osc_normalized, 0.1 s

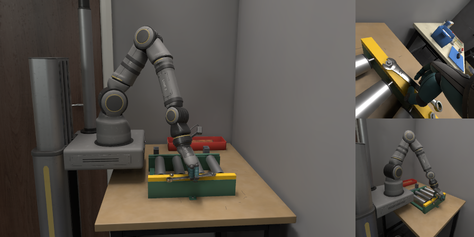R 341 -209 69, 9 19 -98, 18 -97 -17, 12, tips 15 22 91, 14 57 91, 5 37 63. Base. Camera 204 -1097 465, 9 97 -21, 100 -9 1

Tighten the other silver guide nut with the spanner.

[0.000, 0.000, 0.000, 0.000, -0.003, -0.013, 0.70, 0.000, 0.000, 0.000, 0.000, 0.000, 0.000, 0.000, 0.000, 0.000, 0.000, 0.000, 0.000]
